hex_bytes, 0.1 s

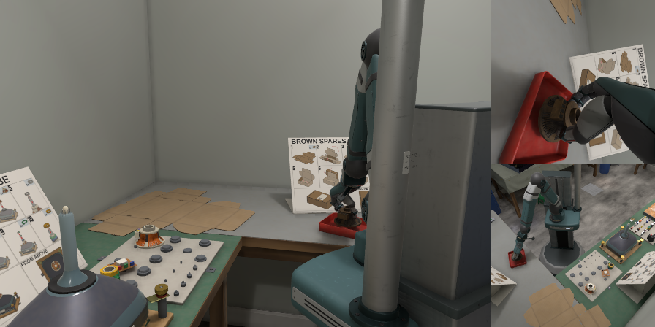R 334 417 1205, 41 88 23, -46 -2 89, 43, tips 15 17 124, 24 76 125, 7 75 125. Base. Camera 473, 0 21 98, 100 0 0

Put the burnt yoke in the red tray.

82680284F800800800B48800800800800800800800800800800800800
